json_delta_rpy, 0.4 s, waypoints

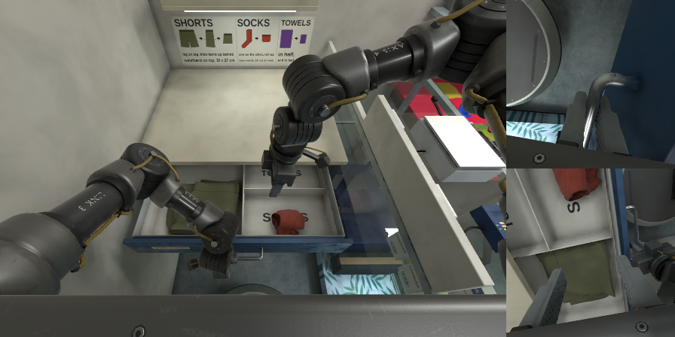R 422 -54 342, 0 14 -99, -100 -1 0, 56. L 295 94 44, 20 0 -98, 98 0 20, 12. Base. Head 0 55. Camera 121 0 827, 58 0 -81, 0 -100 0

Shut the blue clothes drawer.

{"right": {"position": {"x": 1.5, "y": 0.1, "z": -0.6}, "rotation": {"roll": 0.0, "pitch": 0.1, "yaw": 0.0}}, "left": {"position": {"x": 171.8, "y": -1.1, "z": 0.8}, "rotation": {"roll": 0.2, "pitch": -16.1, "yaw": 0.0}, "grip": 0.00}, "base": {"forward": -0.2, "left": 0.0, "turn_left": 0.0}}
